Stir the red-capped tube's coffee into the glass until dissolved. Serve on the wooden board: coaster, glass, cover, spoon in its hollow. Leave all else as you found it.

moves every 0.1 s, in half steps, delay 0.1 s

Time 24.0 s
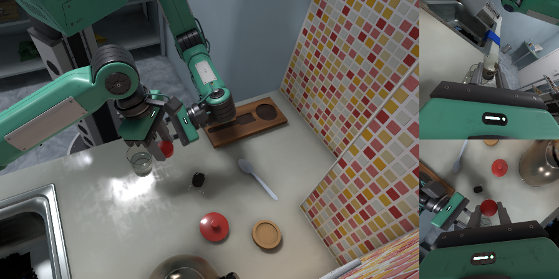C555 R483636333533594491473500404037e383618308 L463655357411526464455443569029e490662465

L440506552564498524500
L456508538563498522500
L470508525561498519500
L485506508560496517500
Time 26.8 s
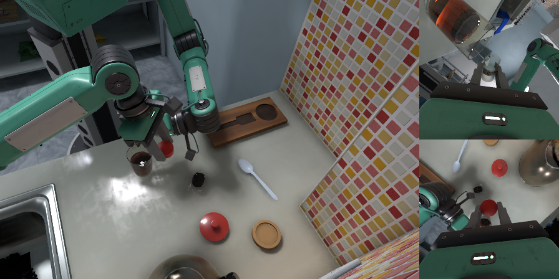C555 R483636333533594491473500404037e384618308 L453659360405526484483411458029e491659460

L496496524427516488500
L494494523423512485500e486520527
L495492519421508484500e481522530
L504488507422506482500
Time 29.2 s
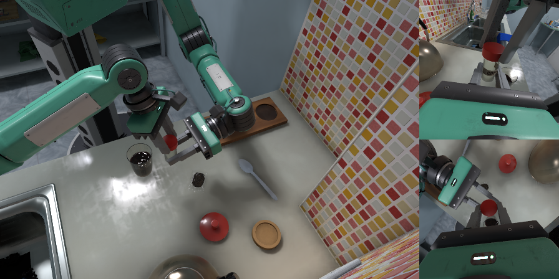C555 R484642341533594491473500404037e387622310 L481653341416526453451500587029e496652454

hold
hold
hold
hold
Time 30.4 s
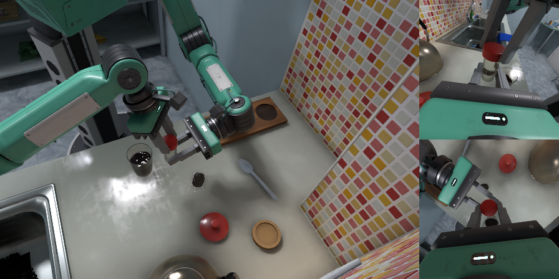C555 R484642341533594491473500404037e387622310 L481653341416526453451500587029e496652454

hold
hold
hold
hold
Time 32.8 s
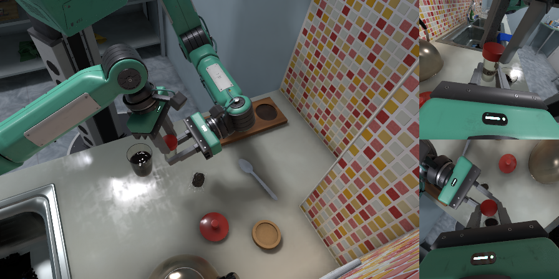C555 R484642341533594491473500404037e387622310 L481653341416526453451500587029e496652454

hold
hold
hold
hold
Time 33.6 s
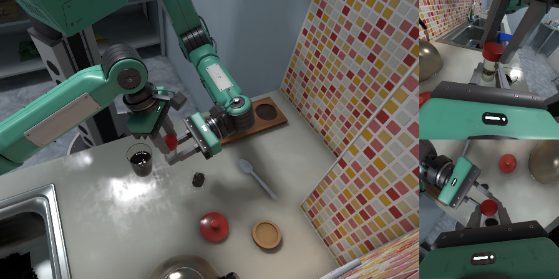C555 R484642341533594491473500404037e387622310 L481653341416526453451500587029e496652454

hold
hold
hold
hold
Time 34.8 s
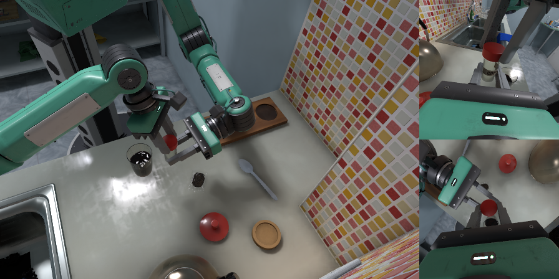C555 R484642341533594491473500404037e387622310 L481653341416526453451500587029e496652454

hold
hold
hold
hold
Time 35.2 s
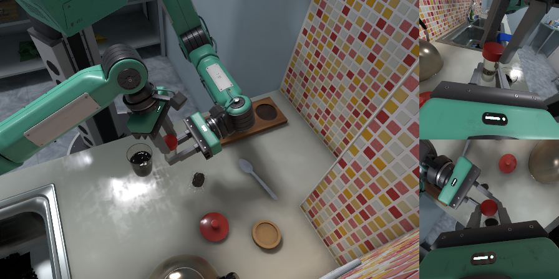C555 R484642341533594491473500404037e387622310 L481653341416526453451500587029e496652454

hold
hold
hold
hold
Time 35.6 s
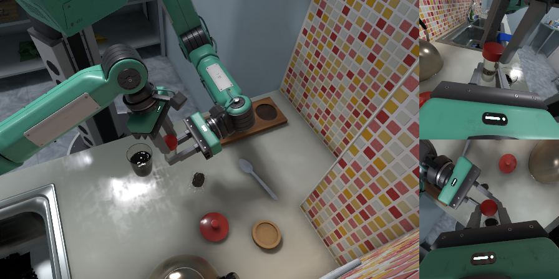C555 R484642341533594491473500404037e387622310 L481653341416526453451500587029e496652454

hold
hold
hold
R499506504
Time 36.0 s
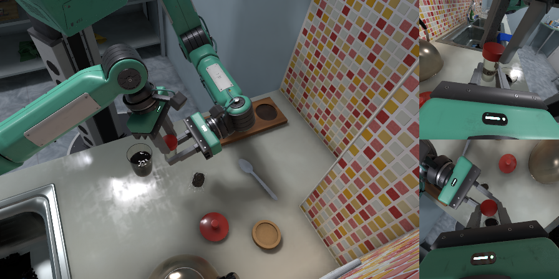C555 R484642341533594491473500404037e387622310 L481653341416526453451500587029e496652454

R499516504
R499520502
R499520502
R499520504
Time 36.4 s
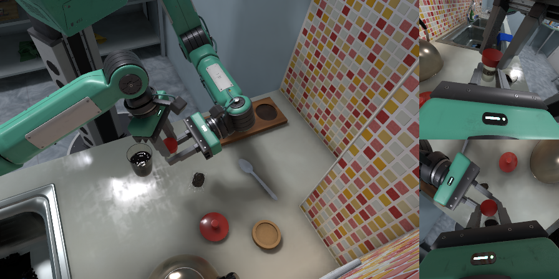C555 R484646341533594491473500404037e386623310 L481653341416526453451500587029e496652454

R499522504
R499526504
R499528504
R499526502
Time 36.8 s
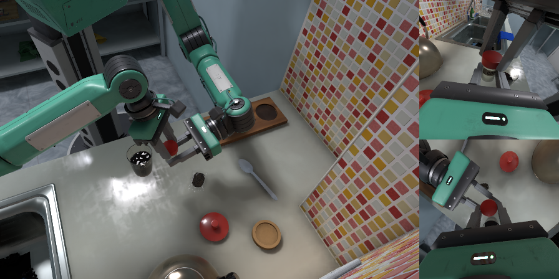C555 R484648341535593491473500404037e384624311 L481655341416527453451499587029e496653454

hold
hold
hold
hold
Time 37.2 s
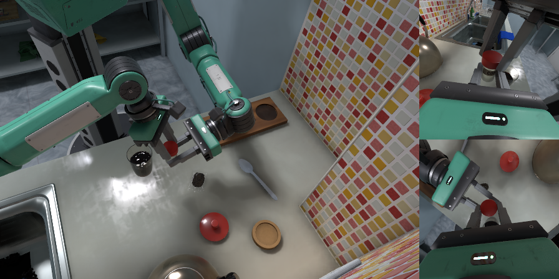C555 R484648341535593491474501404037e384624311 L482656341416527453451499587029e496653454

hold
hold
hold
hold
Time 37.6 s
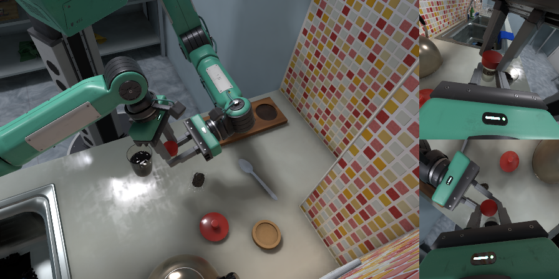C555 R484648341535593491474501404037e384624311 L481656341416527453451499587029e496653454

hold
R498508501
R498496501
R499488502
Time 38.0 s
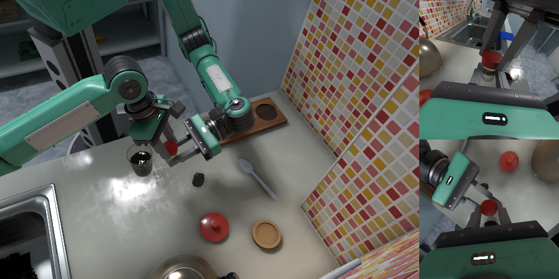C555 R484647341534594491473500404037e385624310 L481654341416527453451500587029e496652454

R501486504
R501490504
hold
hold
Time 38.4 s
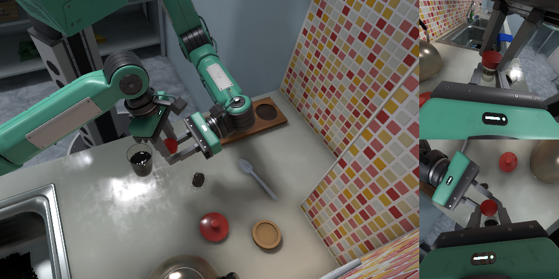C555 R484645341533594490473500404037e386623310 L481652341416525453451500587029e496652454

L499502504
hold
hold
hold
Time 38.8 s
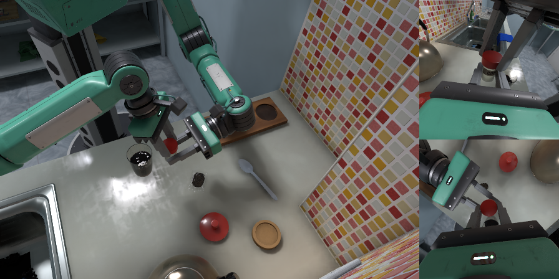C555 R484645341533594491473500404037e386623310 L481653341416525453451500587029e496652454

hold
hold
hold
hold
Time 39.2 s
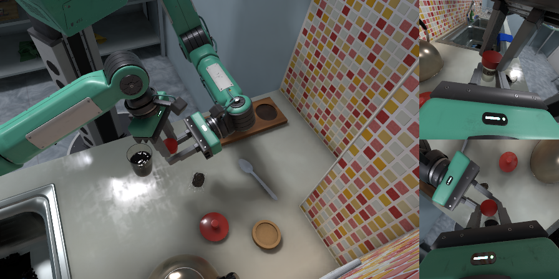C555 R484645341533594491473500404037e386623310 L481653341416525453451500587029e496652454

hold
hold
hold
hold
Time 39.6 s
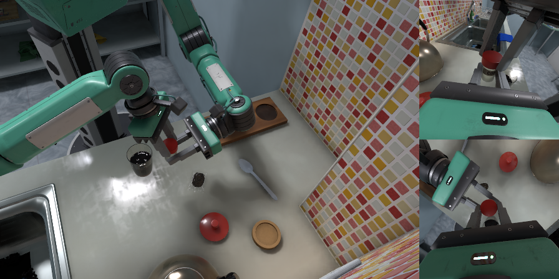C555 R484645341533594491473500404037e386623310 L481653341416525453451500587029e496652454

hold
hold
hold
hold
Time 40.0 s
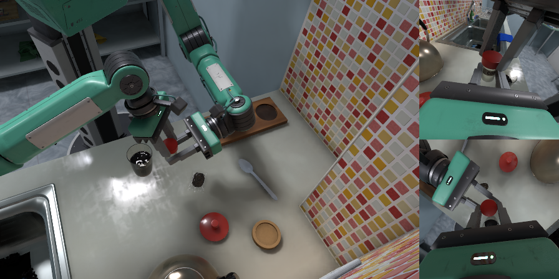C555 R484645341533594491473500404037e386623310 L481653341416525453451500587029e496652454

hold
hold
hold
L499502504500500500531
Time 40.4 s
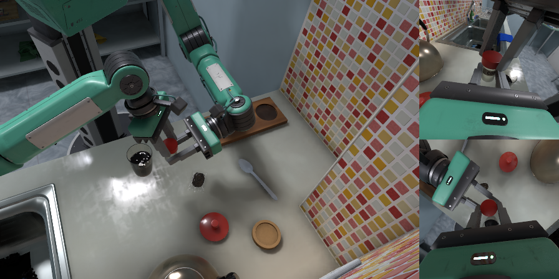C555 R484645341533594491473500404037e386623310 L481653341416525453451500587029e496652454

hold
hold
hold
L507496506
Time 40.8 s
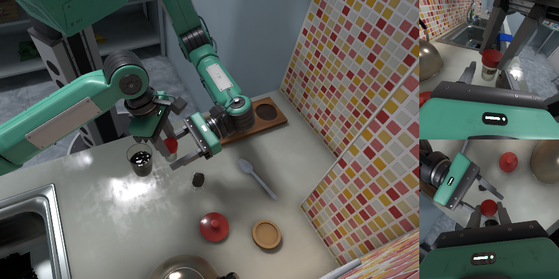C555 R484645341533594491473500404037e386623310 L481653341416525453451500587060e496652454

L521492514
L539486525
L561480534501498498500
R497500495 L573474529503494497500
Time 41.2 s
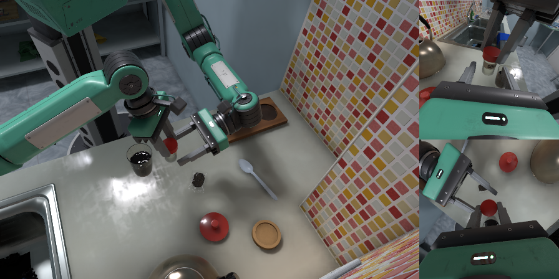C555 R484645341533594491473500404037e386623310 L489651345416526452450500587060e500651457

R494502478500504500500e485502500 L570474503507482491500e529480506
R488506455500510500500 L564476478508472486500e523480498
R484510431500514500500 L561476467511470484500e524476494
R481512418500516500500 L561478467513468485500
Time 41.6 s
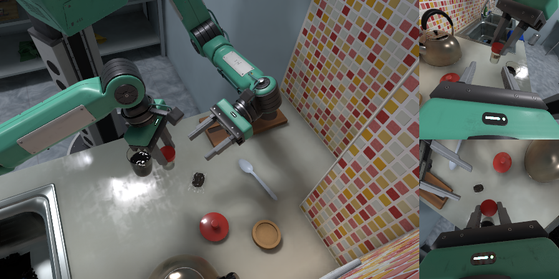C555 R482647332533594489468500405037e380622309 L504646342428536441436499577060e507647458

R480512414498518499500 L561478467513468485500
R480512414498518499500 L564476470514468487500
R481512412500518500500 L566474471514466487500
R480518414500518500500 L564476470516466488500
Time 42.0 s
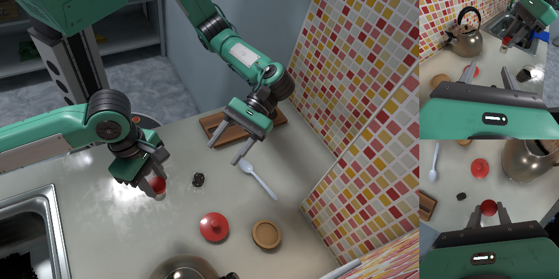C555 R478650312531594485455500411037e371618308 L518641335448549430419499559060e513640456

R481530420498516499500 L564476470518466488500e520458474
R485544436498512499500 L567474469517464490500
R489556457500508500500 L569474469517464490500
R493566479500506500500 L568476473519466491500
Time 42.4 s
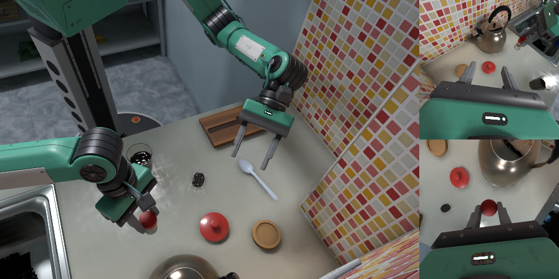C555 R474659297529594482447500415037e366618308 L533636327471562427407499536060e517631451

R497570495 L565476476519466493500
R499566504 L553478480516472496500
R499554504 L539482486511480497500
R499542504 L525488492507486498500
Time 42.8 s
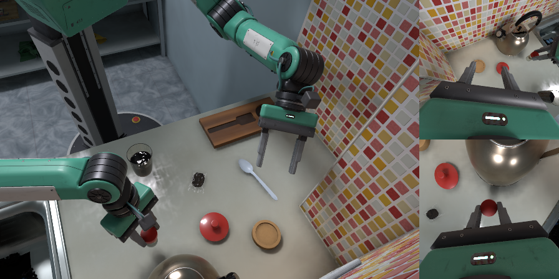C555 R474674296529594482446500416037e365622310 L545632322488571431401499516060e520619444

R499526504e506518510
R499514504 L501496502501498498500
R499504502
L499496504500500500500
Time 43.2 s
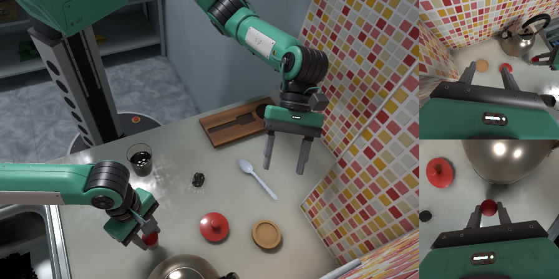C555 R474678296529594481446500416037e365625312 L546631321491572431401500513060e520617443

hold
L497498503
hold
L499498504
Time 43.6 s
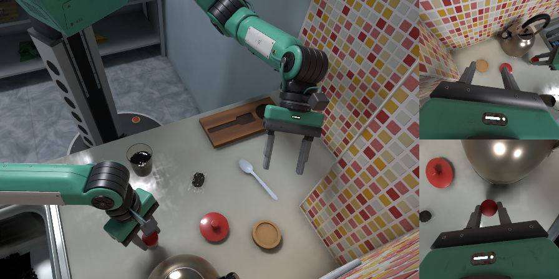C555 R474678296529594482446500416037e365625312 L546631321491572432401500513060e520617443

hold
hold
hold
hold
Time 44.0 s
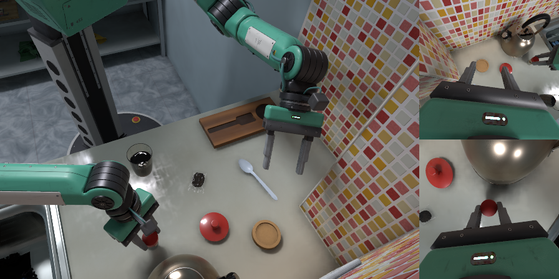C555 R474678296529594481446500416037e365625312 L546631321491572432401500513060e520617443

hold
hold
R499498504500500500525 L507510510504492499476
L519524520511484499500
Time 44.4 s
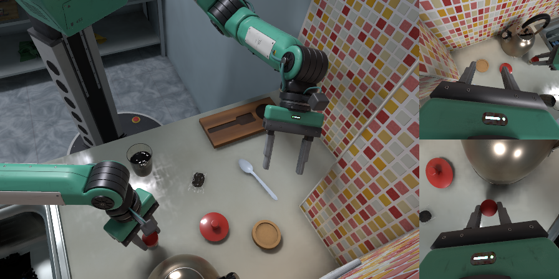C555 R474678296529594482446500416049e365625312 L547632322493573432401500511050e520617444

L527538528515476500500e499510504
L534546536516470500500e498512506
R499492504 L533552538518468501500e498510506
R497486503 L531550540520468501500
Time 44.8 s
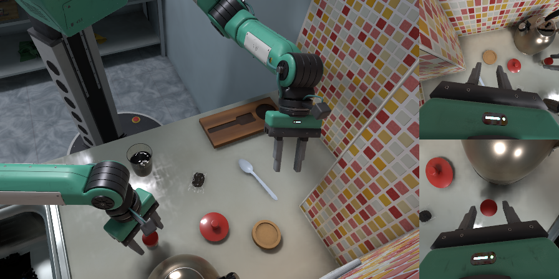C555 R474678296529594482446500416062e365624312 L554642328505581441400499490036e520620446

R495482505 L518552538520466501500
R492476506 L506550537520466503500
R492472508 L494548538519468505500
R490470507 L484548537519468507500
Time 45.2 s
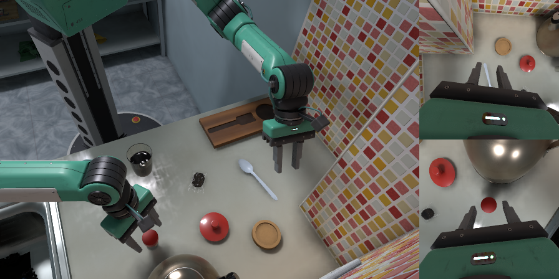C555 R473674297529594482446500416062e363622311 L556654336515589457406500466036e519623447

R492470508 L473548536517468507500
R492472508 L467550537516468509500e492512500
R494474507 L470554533516468509500e492508498
R496478505 L474558528514472508500
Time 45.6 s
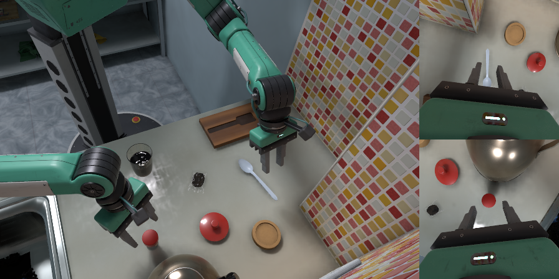C555 R471668298529594482446500416062e362620310 L550665343519594473417500444036e518626448

R503488505 L484552514509484507500
R506494502 L497538503503494503500
L502520501e498492491
R501498502
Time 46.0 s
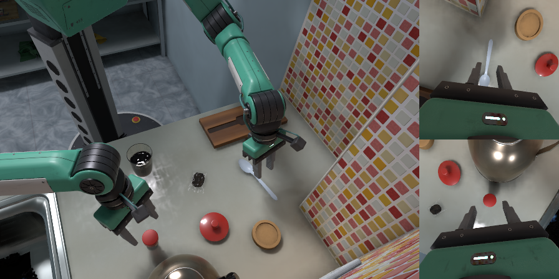C555 R472667298529594482446500416062e363620310 L548674344518596478422500438036e516628447

hold
hold
hold
hold
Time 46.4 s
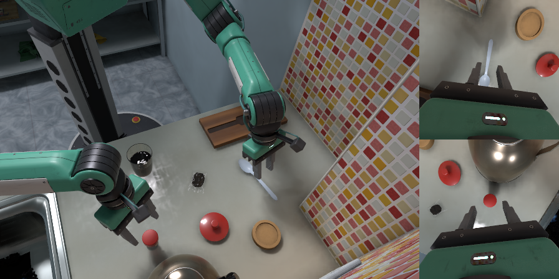C555 R472667298529594482446500416062e363620310 L548674344518596478422500438036e516628447

hold
hold
hold
hold
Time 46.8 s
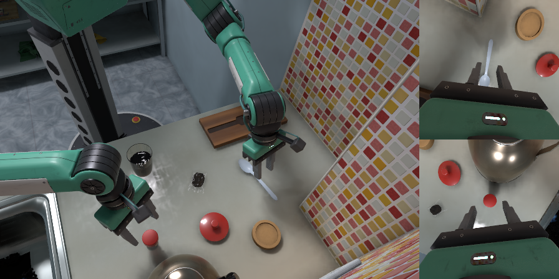C555 R472667298529594482446500416062e363620310 L548674344518596478422500438036e516628447

hold
hold
hold
hold
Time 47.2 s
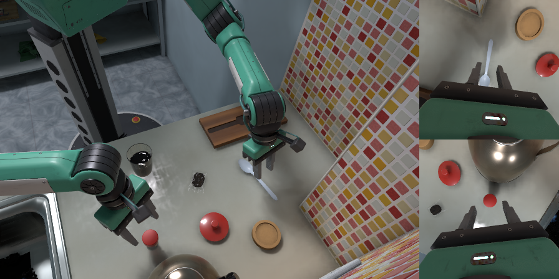C555 R472667298529594482446500416062e363620310 L548674344518596478422500438036e516628447

hold
hold
hold
hold
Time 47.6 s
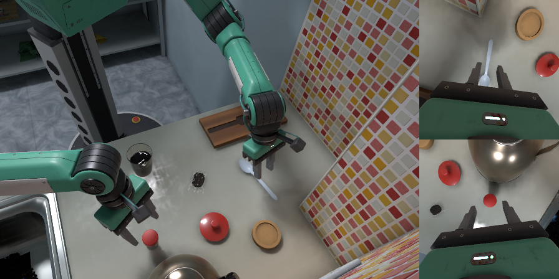C555 R472667298529594482446500416062e363620310 L548674344518596478422500438036e516628447

hold
hold
hold
hold
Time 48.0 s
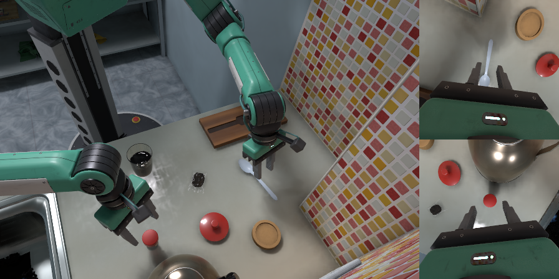C555 R472667298529594482446500416062e363620310 L548674344518596478422500438036e516628447

hold
hold
hold
hold
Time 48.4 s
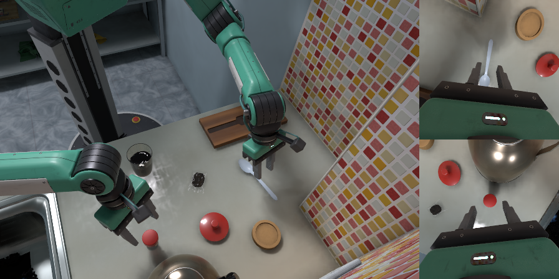C555 R472667298529594482446500416062e363620310 L548674344518596478422500438036e516628447

hold
hold
hold
hold
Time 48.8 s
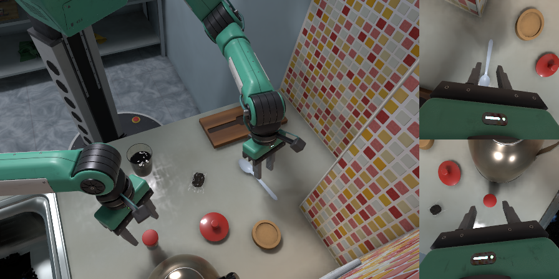C555 R472667298529594482446500416062e363620310 L548674344518596478422500438036e516628447

hold
hold
hold
hold
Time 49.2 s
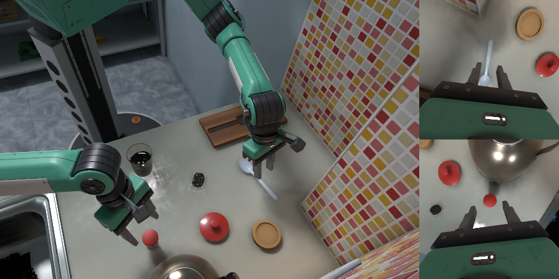C555 R472667298529594482446500416062e363620310 L548674344518596478422500438036e516628447

hold
hold
hold
hold
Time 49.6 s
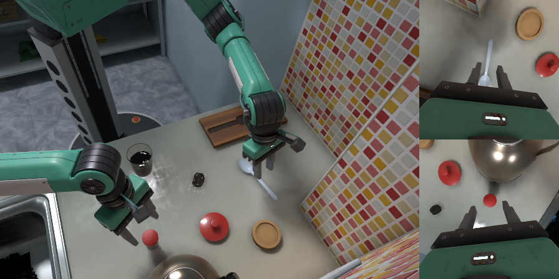C555 R472667298529594482446500416062e363620310 L548674344518596478422500438036e516628447

hold
hold
hold
hold
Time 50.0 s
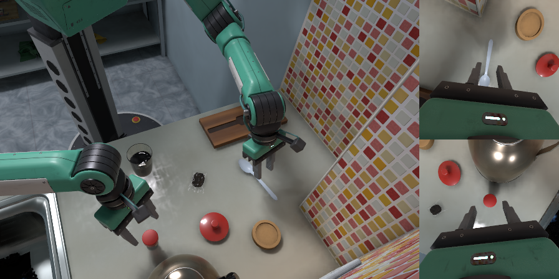C555 R472667298529594482446500416062e363620310 L548674344518596478422500438036e516628447

hold
hold
hold
hold
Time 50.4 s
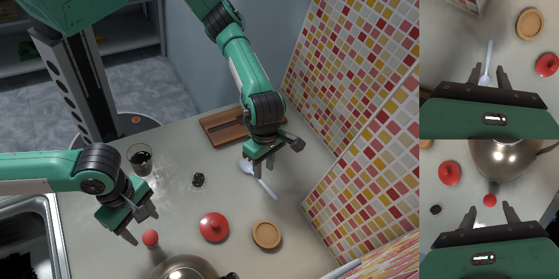C555 R472667298529594482446500416062e363620310 L548674344518596478422500438036e516628447

hold
hold
hold
hold
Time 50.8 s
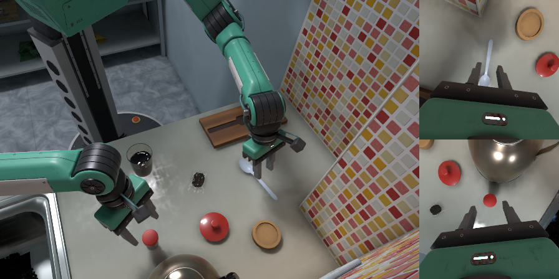C555 R472667298529594482446500416062e363620310 L548674344518596478422500438036e516628447

hold
hold
hold
hold
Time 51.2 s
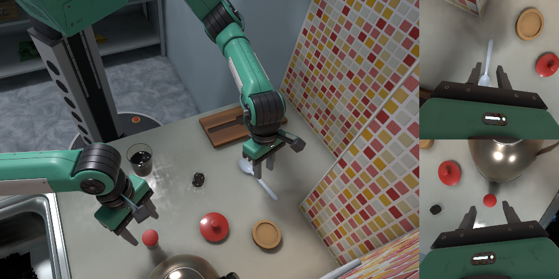C555 R472667298529594482446500416062e363620310 L548674344518596478422500438036e516628447

hold
hold
hold
hold
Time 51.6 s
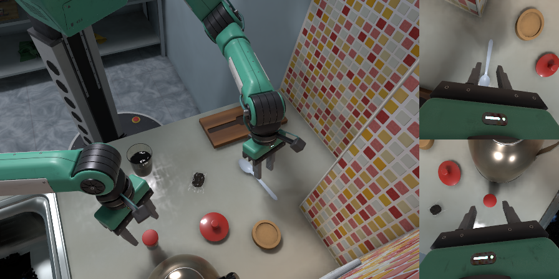C555 R472667298529594482446500416062e363620310 L548674344518596478422500438036e516628447

hold
hold
hold
hold
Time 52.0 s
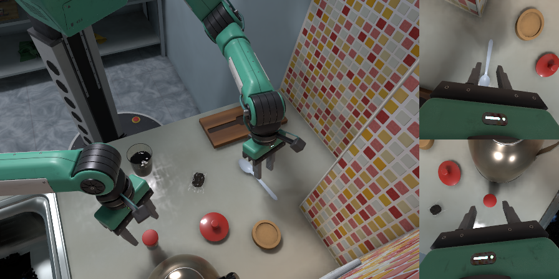C555 R472667298529594482446500416062e363620310 L548674344518596478422500438036e516628447

hold
hold
hold
hold
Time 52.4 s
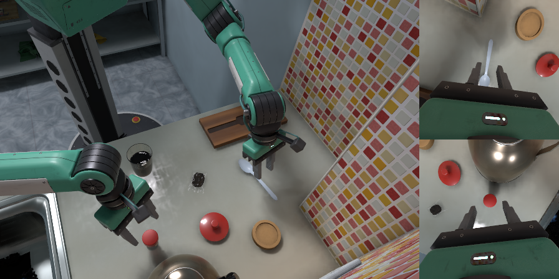C555 R472667298529594482446500416062e363620310 L548674344518596478422500438036e516628447

hold
hold
hold
L504518499500500500493
